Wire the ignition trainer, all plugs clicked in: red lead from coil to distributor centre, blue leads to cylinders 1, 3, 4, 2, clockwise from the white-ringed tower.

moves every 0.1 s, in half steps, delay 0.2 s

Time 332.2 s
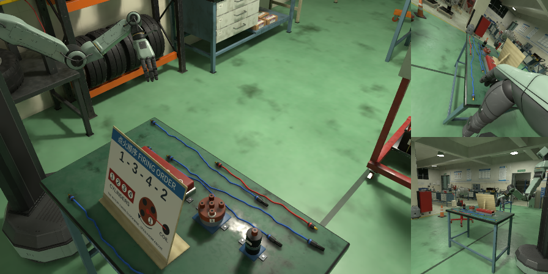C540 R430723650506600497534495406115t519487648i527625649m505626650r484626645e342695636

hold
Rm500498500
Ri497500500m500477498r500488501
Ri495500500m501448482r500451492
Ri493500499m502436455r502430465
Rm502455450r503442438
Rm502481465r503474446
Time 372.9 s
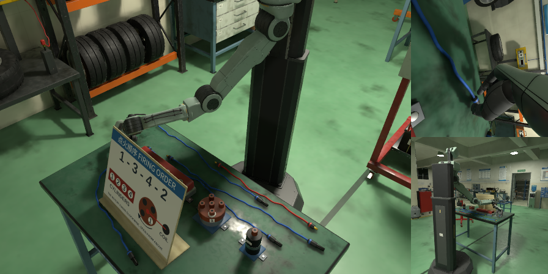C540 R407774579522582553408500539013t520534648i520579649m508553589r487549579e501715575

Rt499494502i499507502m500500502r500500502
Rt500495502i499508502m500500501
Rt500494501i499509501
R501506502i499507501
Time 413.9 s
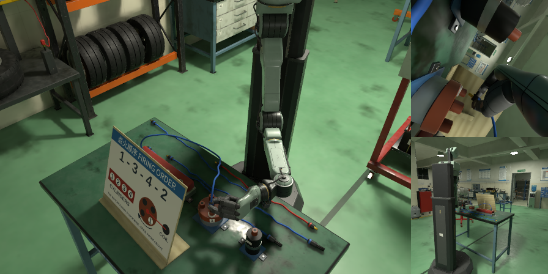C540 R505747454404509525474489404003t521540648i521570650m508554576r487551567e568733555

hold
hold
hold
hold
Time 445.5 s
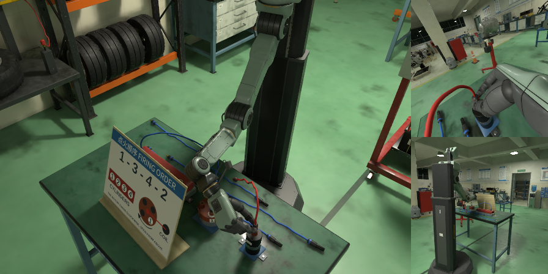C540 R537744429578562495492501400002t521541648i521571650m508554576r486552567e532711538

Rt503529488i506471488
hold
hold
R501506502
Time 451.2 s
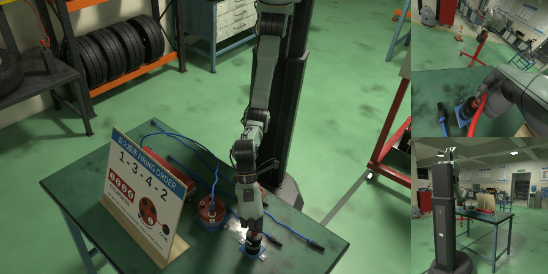C540 R540745428514599498492499400000t505544645i525566648m508554576r486552568e550719538

R498488499t517527492i502477490
R498488499
hold
Rt518530490i504475489
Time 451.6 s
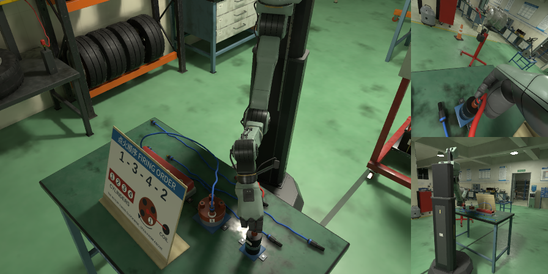C540 R541744428514599499492500400000t504543646i523566649m508554576r486552568e550718537

R496490499
hold
Rt517531490i503474488
hold
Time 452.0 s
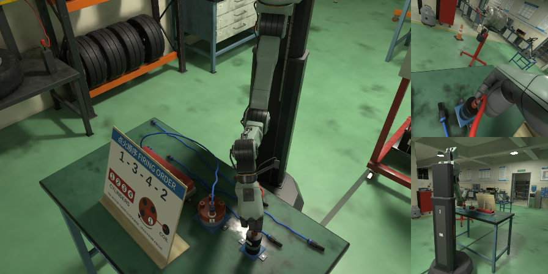C540 R540744428514599499492500400000t505543647i524566649m508554576r486552568e550718537

hold
Rt517532489
R498496501
R500508500
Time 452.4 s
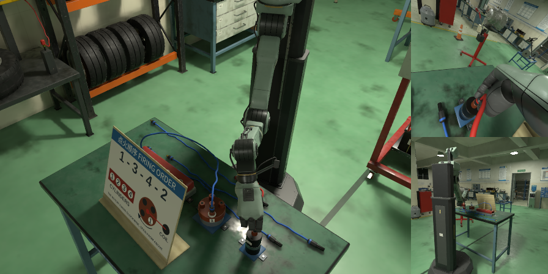C540 R540744428514599499492500400000t505543647i524566650m508554576r486552568e550718537

R500518500
R500524500
R500524500t517531490
R500518500t515520494i501485493m500499504r500499503
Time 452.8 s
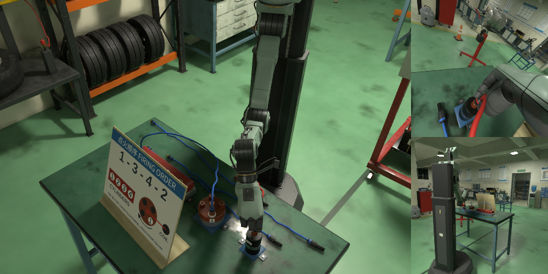C540 R540744428514599498492499400000t505543647i524565649m508554576r486552568e551718538

R500512500t513508499i499496498m500500507r500499506
R500508500t515497502i498508501m500498510r500496509
R501500502t512500501i497506501m500499509r500497508
R498488501t513498501i497508501m500500507r500499506
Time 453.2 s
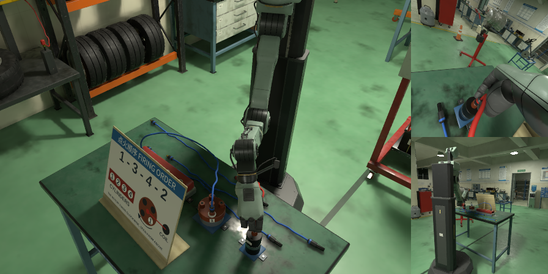C540 R540744428514599498492499400000t505541647i523567649m508553581r487550572e551718538

R496472501t509495500i497509500m500500503
R494454502t508491500i498510500m500501501
R490446501t502493500i499506500
R486444502t497496500i500502500
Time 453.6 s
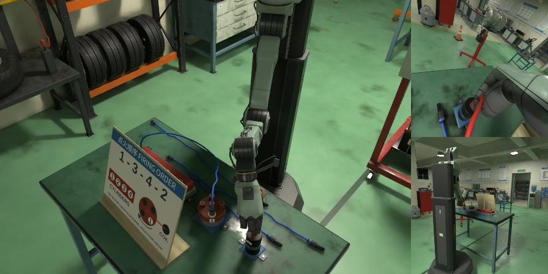C540 R540740428514599498492500400010t522536649i520578650m508552589r487548580e550717536

R486452502t496499500
R492474500t497500500
hold
Rt499501500
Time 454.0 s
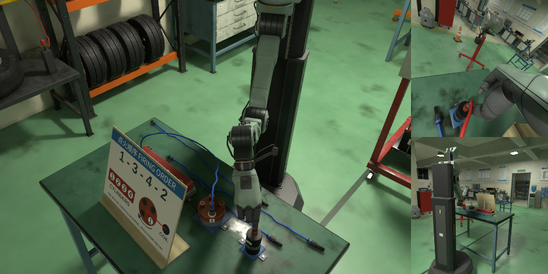C540 R537729429514599498492499400018t521530649i520581650m508553589r487549580e548713533

hold
hold
hold
hold
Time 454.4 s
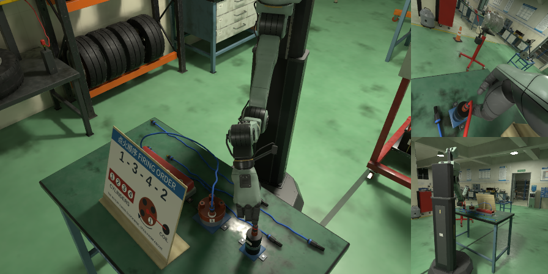C540 R537729429514599499492500400017t519531649i520581650m508553589r487549580e548713533

R500498500
R500486500e500486500
R500470500e500470500
R500458500e500460500
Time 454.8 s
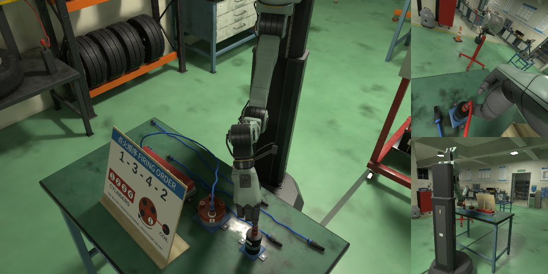C540 R537728429514599499492500400017t519531649i520581650m508553589r487549580e548712533

R501454502e499458498
R501458502e500460500
R500470500e501464502
R500486500e501480502
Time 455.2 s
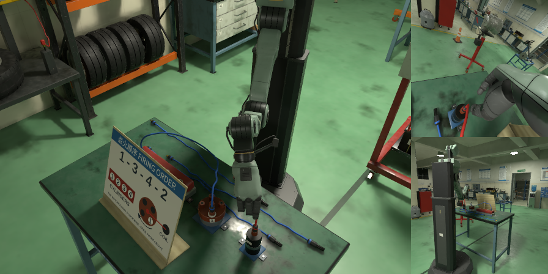C540 R537719429514599498492500400017t519531649i520581650m508553589r487549580e547703533

hold
hold
hold
hold
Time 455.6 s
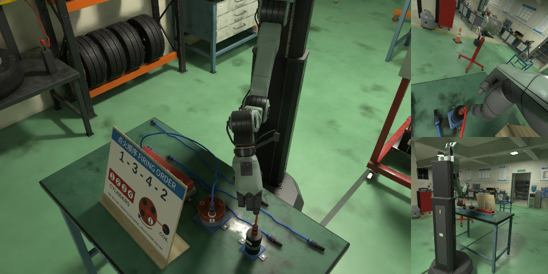C540 R537716429514599499492500400017t519531649i520581650m508553589r487549580e548700533

R502488527499510502500t500502500i500498500
R502478554497518503500t500506500i500494500
R503474572495524506500t500509500i501491500
R502476581495530506500t500510500i501492500
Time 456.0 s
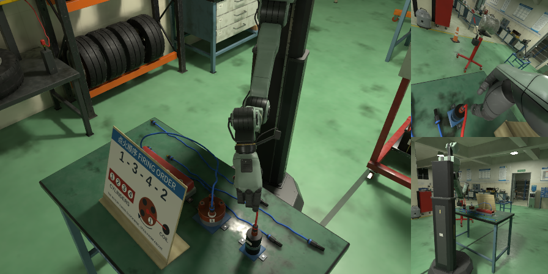C540 R537714434512599496485498401013t519533649i520579650m508553589r487549580e549705537

R503488585495534506500t500505500i501494500
R502500583498534507500t500505500i501495500
R503510579498534507500t500504498i501494498r500500499
R502516577496536507500t500501500i500498500r500499500
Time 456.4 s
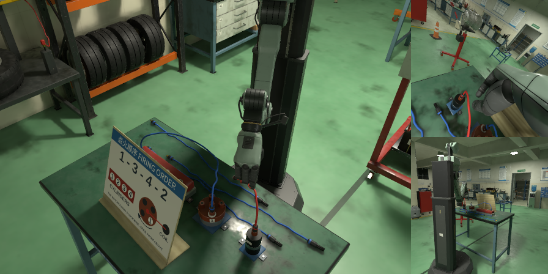C540 R537711452506599489462492408000t520542649i522570651m508553589r487549580e555715549

R503520572496536507500t500501500r500499500
R503522570496536507500r500500501
R503526566496536507500r500501500
R503528564496536507500
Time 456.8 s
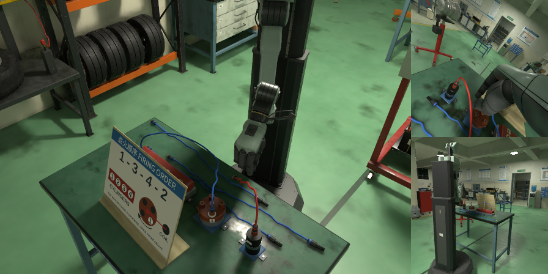C540 R537714468497599484439486422000t520544649i522568651m508553589r487548580e562724563

R503528564496536507500
R502528562496536507500
R502532560496536507500
R504534560496538507500
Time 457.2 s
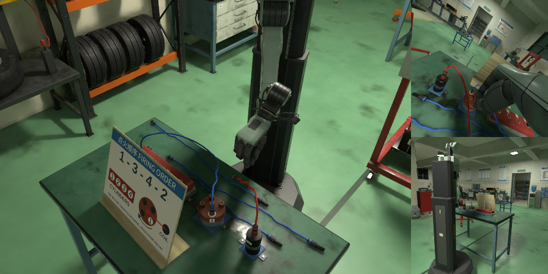C540 R537720482487597482421479442000t520545649i522568651m508553589r487549580e568730576

R504536560494538508500
R504540560494536508500
R503546558496536507500
R502550556496536507500
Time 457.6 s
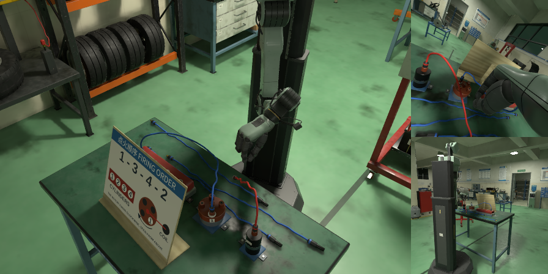C540 R537728495477595481410472467000t520545649i522568651m508553589r487549580e570733589

R502556554496536507500
R502562554496536507500
R501566550495534506500
R499570544494530506500
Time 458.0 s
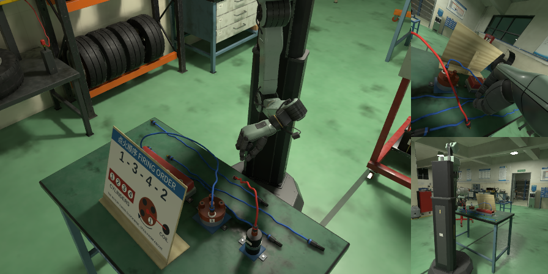C540 R537740507467593485406466494000t520545649i522568651m508553589r487549580e570734598

R498568536495524506500
R495564525497518503500t500499500i500501500
R493556512500512500500t500495500i500504500
R493546504502510499500t500492500i499508499
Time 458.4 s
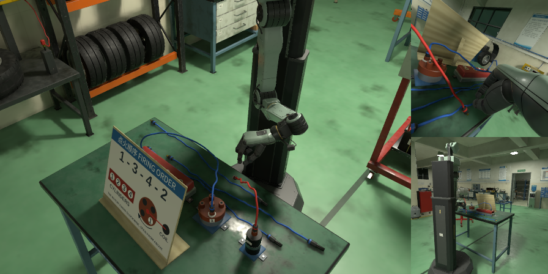C540 R536755515460591487408462513000t520545649i522568651m508553589r487549580e569734604

R496526499t500490500i499510499
Rt500489500i498511500
Rt500491500i499509500
hold
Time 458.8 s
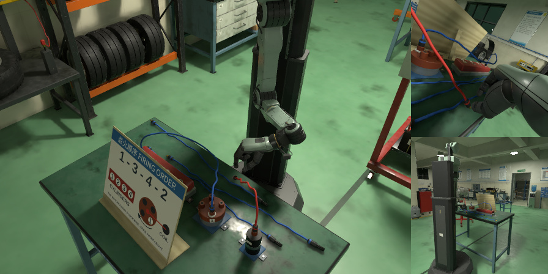C540 R535761516460591490409462517012t519534649i521579650m508553589r487549580e569734604

hold
R485520492500508500500
R473540485499518498500t500502500i499500500
R474540485499520498500
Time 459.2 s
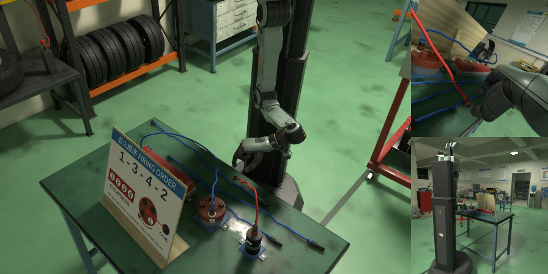C540 R534763515460591491410462519020t519529649i520584650m508553589r487549580e569734602

R484530488498518501500t500508499i500495499m500500499r500500499
R492522494498510501500t500502500i500498500m500499500r500499500
R496516499t500501500
R498510501t501507499i501493499m500500498r500500498
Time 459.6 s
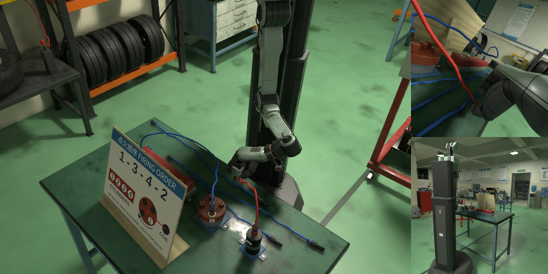C540 R530770513459591495413463531014t520534648i520581649m508552589r487549579e570734595

R498508501500500500500t500499500i500500501m500501500r500501500
Rt500499500i500501500r500500501
Rt499496501i499502501
Ri500499500
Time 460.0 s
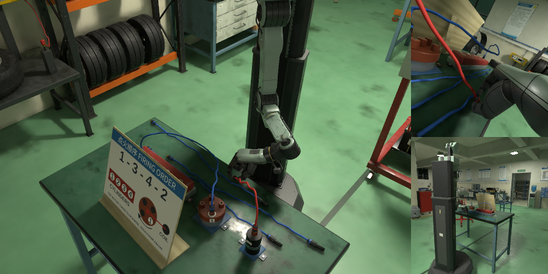C540 R530772513459591495413463531013t520535648i520581650m508553589r487549579e570734595

R500500500
hold
hold
Rt500499500
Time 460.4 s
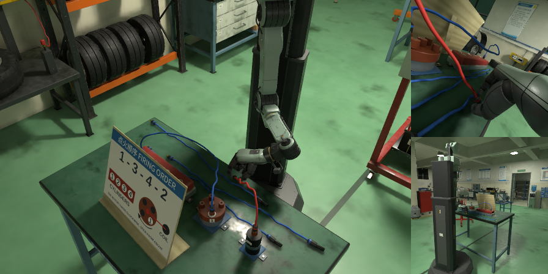C540 R530772513459591495413463531014t519533649i520580650m508553589r487548580e570734595

Rt500502500i500498500
R502500499t500505500i500495500
R502502499500502500500
Rt500505500i500495500
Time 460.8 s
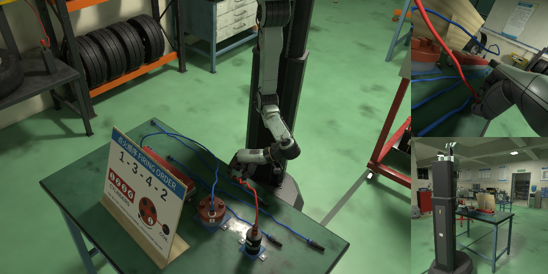C540 R530772513459591495413463531011t519535649i520578650m508553589r487548580e570734595

Rt500505500i500495500
Ri501495500
Rt500501499i500498499
Rt501511496i502488496m500499499r500501498
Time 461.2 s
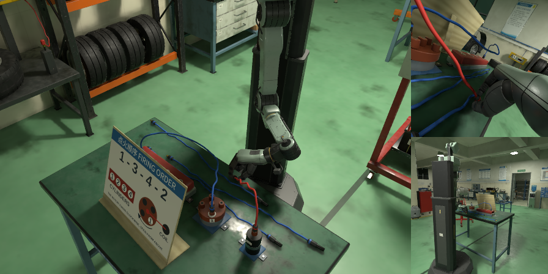C540 R530773513459591495413463532005t519539649i521573651m508553589r487548580e570734595

Rt503523492i504478492m500500496r500500496
Rt503530488i505472488
Rm500500496r500500496
Ri503472488m500500496r500500497
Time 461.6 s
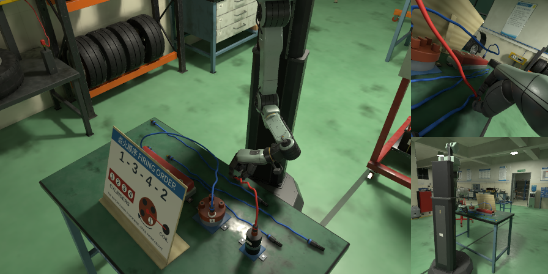C540 R530773513459591495413463532002t520541648i523571650m508553586r487548577e570734595

Rt505527489i501471487m500500496r500500497
Rt508526490m500500496r500501497
R500498500
R500478500498496499500i506472488m500500496r500501497
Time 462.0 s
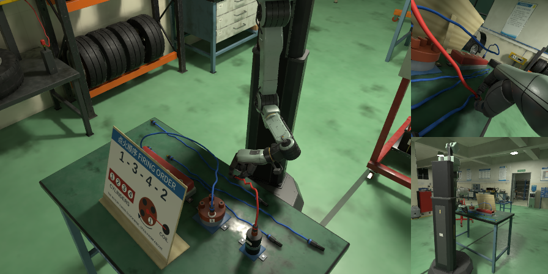C540 R530773513459591495413463532001t516542648i521572650m508553581r487549573e570734595

R498450501495492497500
R495428497492488494500t505528489i505472488m500501497r500501497
R489414493488482489500
R481410487483476486500
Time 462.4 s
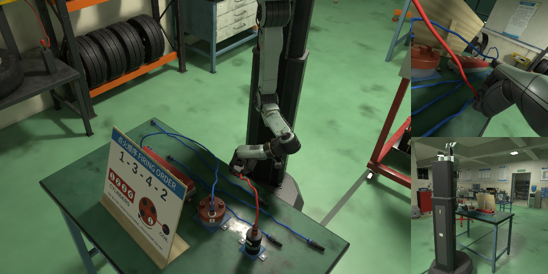C540 R530763512462592490410466528002t520541648i521571650m508553577r487550569e570734598

R478414482481474487500r500501499
R477420478481472487500
R476426476481472485500t506528489i500471487
R473432475481472485500
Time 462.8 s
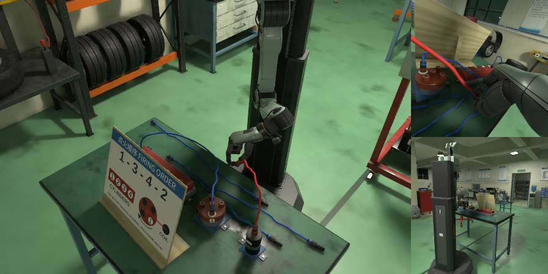C540 R526744507477593472403480513001t519542648i527571650m508554576r486551568e569734602

R473436475481472487500
R473438473481472487500
R470440469481472485500t506528489i504472488
R466446464479474486500
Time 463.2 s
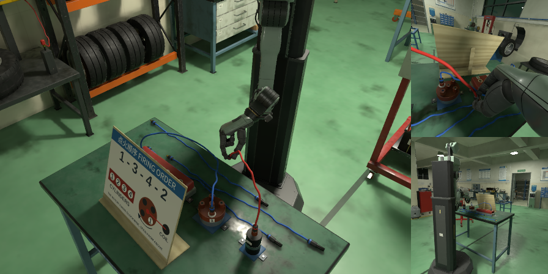C540 R521729501496590456401492493002t520542648i522571650m508554576r486551568e567734599

R465452460479474486500
R463458455481472485500i500471487
R459466448481472485500
R453478441481472485500
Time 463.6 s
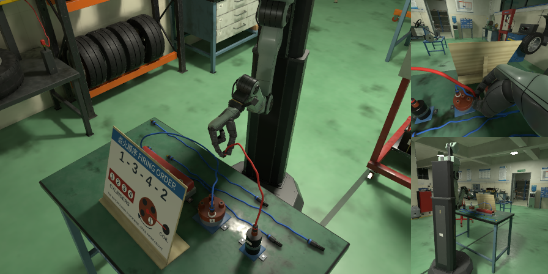C540 R514718491517582445404502472001t521542648i527571650m508554576r486551568e561733590

R452490437481472485500
R448504432481474485500t506528489i501471487
R447520428480474483500
R454544437481476485500
